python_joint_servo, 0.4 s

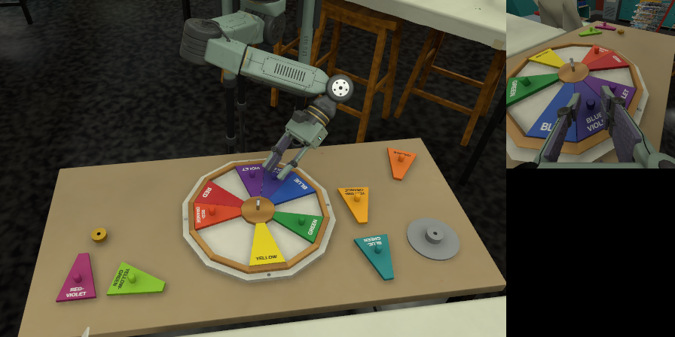R joints 26 108 -96 117 -121 110 124, 755 102 53, 64 -52 -56, -63 -78 0, 32. Torso joints 588. Base. Camera 1513 145 830, -69 -9 -72, -14 99 0
arm.servo_j([0.459, 1.894, -1.680, 2.038, -2.112, 1.928, 2.161])
arm.gripper.move(0.032)
torso.move(0.588)
base.move(0.000, 0.000, 0.000)

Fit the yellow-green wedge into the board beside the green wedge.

arm.servo_j([0.474, 1.928, -1.628, 2.028, -2.075, 1.937, 2.122])
